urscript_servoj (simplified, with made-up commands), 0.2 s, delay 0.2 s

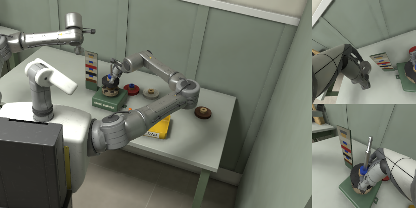R joints 74 65 -67 93 -96 45 -128, 687 -137 894, -3 47 -88, 100 8 1, 15, tips 16 28 122, 18 71 123, 7 47 73, -11 43 65. L joints 93 38 -64 98 63 -99 86, 704 27 1028, 0 0 -100, -98 -20 0, 26, tips 15 -20 122, 17 -77 124, 7 -49 68, -11 -47 60. Torso joints 559. Base. Camera -850 -347 1929, 80 -2 -60, 5 -99 10
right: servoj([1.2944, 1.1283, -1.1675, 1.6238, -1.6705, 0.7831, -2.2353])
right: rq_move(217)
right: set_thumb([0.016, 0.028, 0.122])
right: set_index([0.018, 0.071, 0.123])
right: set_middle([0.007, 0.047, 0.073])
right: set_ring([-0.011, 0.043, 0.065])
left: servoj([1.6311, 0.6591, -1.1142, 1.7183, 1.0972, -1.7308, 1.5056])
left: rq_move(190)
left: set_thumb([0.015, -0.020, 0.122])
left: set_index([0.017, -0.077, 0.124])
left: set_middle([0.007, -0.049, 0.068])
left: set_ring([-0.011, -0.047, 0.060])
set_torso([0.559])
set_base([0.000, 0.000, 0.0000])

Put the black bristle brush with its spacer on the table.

right: servoj([1.4297, 1.1584, -1.1379, 1.5862, -1.5416, 0.9107, -2.2797])
right: rq_move(253)
right: set_thumb([0.017, 0.041, 0.118])
right: set_index([0.020, 0.059, 0.118])
right: set_middle([0.007, 0.047, 0.069])
right: set_ring([-0.011, 0.044, 0.062])
left: servoj([1.6339, 0.6593, -1.1125, 1.7163, 1.0997, -1.7323, 1.5038])
left: rq_move(226)
left: set_thumb([0.016, -0.031, 0.120])
left: set_index([0.019, -0.066, 0.121])
set_torso([0.558])
